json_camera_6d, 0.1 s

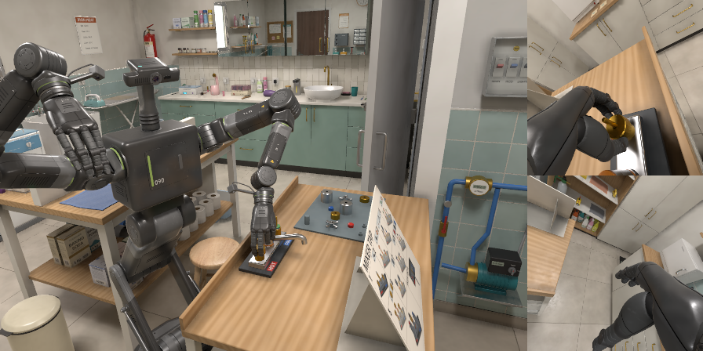R -357 -25 741, 4 93 38, 72 23 -65, 96, tips 15 -12 123, 21 106 124, 4 106 125, -13 107 122, -28 104 102. L -14 229 1125, 4 94 33, 6 -33 94, 33, tips 15 -23 124, 25 -71 125, 6 -70 125, -10 -43 56, -22 -42 51. Base. Camera 703, -4 -93 -37
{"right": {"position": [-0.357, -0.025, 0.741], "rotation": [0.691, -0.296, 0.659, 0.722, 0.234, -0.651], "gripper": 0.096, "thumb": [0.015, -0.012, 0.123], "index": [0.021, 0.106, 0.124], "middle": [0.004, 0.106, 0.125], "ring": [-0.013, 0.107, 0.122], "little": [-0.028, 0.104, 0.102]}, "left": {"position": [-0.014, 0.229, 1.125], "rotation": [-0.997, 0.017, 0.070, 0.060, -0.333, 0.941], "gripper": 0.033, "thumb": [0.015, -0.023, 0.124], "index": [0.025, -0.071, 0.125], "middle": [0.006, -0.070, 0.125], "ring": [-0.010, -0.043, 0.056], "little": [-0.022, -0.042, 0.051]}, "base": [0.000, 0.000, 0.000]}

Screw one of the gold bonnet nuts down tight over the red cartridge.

{"right": {"position": [-0.357, -0.025, 0.741], "rotation": [0.691, -0.297, 0.659, 0.722, 0.234, -0.651], "gripper": 0.096, "thumb": [0.015, -0.012, 0.123], "index": [0.021, 0.106, 0.124], "middle": [0.004, 0.106, 0.125], "ring": [-0.013, 0.107, 0.122], "little": [-0.028, 0.104, 0.102]}, "left": {"position": [-0.014, 0.229, 1.125], "rotation": [-0.986, -0.024, 0.163, 0.162, -0.333, 0.929], "gripper": 0.018, "thumb": [0.017, -0.046, 0.118], "index": [0.023, -0.058, 0.122], "middle": [0.006, -0.060, 0.122], "ring": [-0.010, -0.042, 0.056], "little": [-0.021, -0.041, 0.051]}, "base": [0.000, 0.000, 0.000]}
